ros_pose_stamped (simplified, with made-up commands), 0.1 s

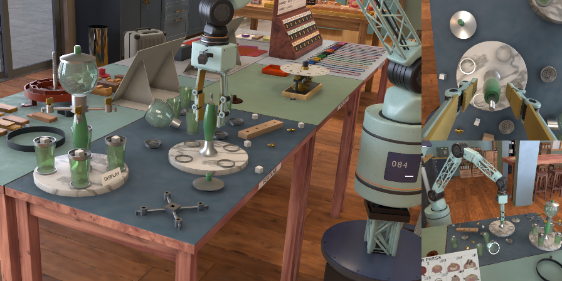R 466 -716 150, 1 0 -100, -49 -87 0, 72. Camera 2210 -547 738, -93 -9 -36, -11 99 5
pose: {position: {x: 0.4656, y: -0.7159, z: 0.1496}, orientation: {x: 0.967, y: -0.255, z: 0.003, w: 0.000}}
gripper: {position: 0.0722}

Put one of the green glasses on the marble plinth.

pose: {position: {x: 0.4531, y: -0.7091, z: 0.1806}, orientation: {x: 0.967, y: -0.255, z: 0.003, w: 0.001}}
gripper: {position: 0.0721}
